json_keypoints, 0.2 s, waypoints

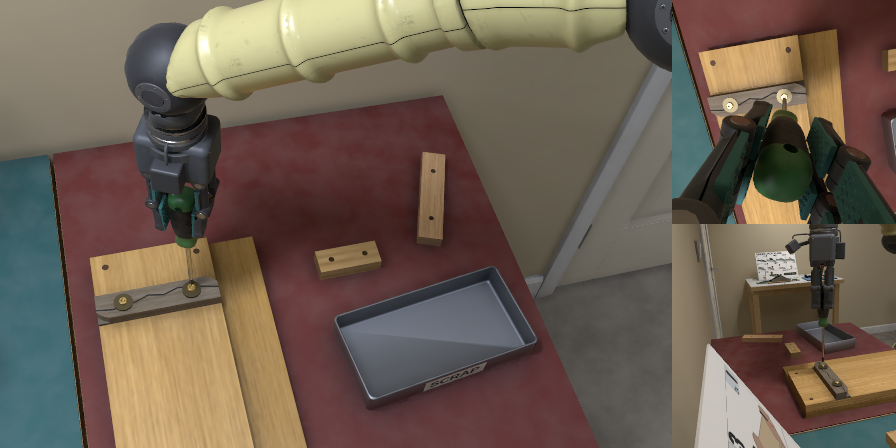R 810 12 239, 1 0 -100, -77 -63 -1, 31. Base. Camera 274 316 1099, 39 -41 -82, -64 -77 8
{"arm": {"points": [809.0, 11.6, 358.7, 829.5, 28.1, 238.9, 790.0, -4.3, 238.5]}, "base": [0.0, 0.0, 0.000]}

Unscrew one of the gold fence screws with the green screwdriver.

{"arm": {"points": [809.3, 12.3, 347.4, 817.4, 19.5, 227.5, 802.8, 5.9, 227.4]}}
